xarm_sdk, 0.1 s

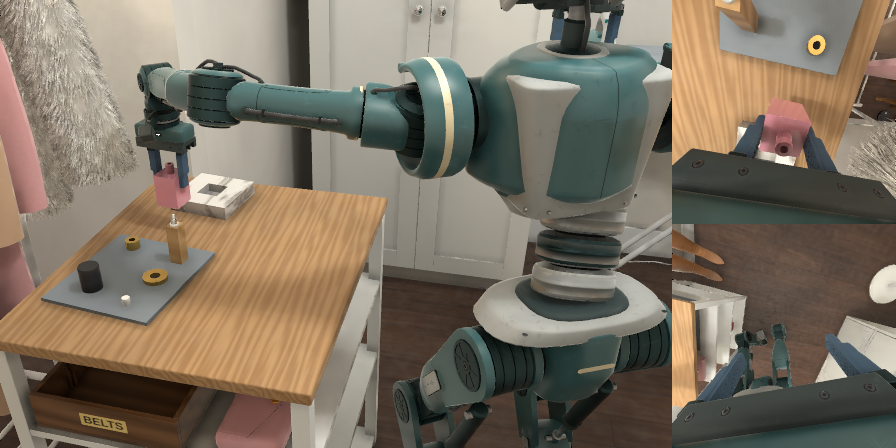R 348 -230 352, 0 0 -100, 0 -100 0, 110. L 440 612 113, 0 0 -100, 57 82 0, 50. Base. Camera -842 573 700, 85 -21 -49, -24 -97 0
right.set_servo_cartesian([347.5, -229.6, 352.0, 180.0, 0.0, 0.0])
right.set_gripper_position(850)
left.set_servo_cartesian([439.6, 612.0, 112.7, 179.8, -0.2, 145.5])
left.set_gripper_position(384)
base.move(0.0, 0.0, 0.0)

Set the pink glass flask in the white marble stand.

right.set_servo_cartesian([347.4, -229.8, 352.0, 180.0, 0.0, 0.0])
left.set_servo_cartesian([482.5, 576.8, 111.7, 179.7, 0.2, 145.2])
left.set_gripper_position(307)
base.move(-0.1, -0.2, 0.0)
